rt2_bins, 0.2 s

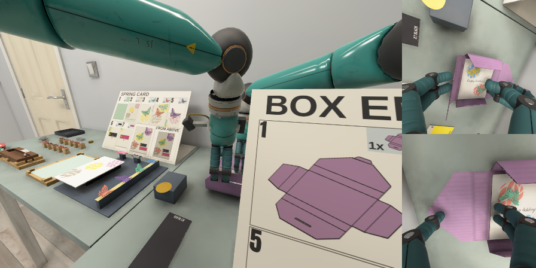R 620 -198 20, -2 2 -100, -90 43 2, 90, tips 0 -54 146, 12 53 147, -12 53 146. L 493 -88 89, 29 -8 -95, 92 -26 30, 55, tips 0 35 133, 12 -37 137, -12 -38 138. Base. Camera 199 -9 263, 95 -9 -30, -10 -100 0

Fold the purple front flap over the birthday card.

0 128 128 128 128 128 128 74 128 128 128 128 128 128 128 128 128 140 127 126 126 119 151 123 128 129 130 128 128 128 128 126 130 128 128 128
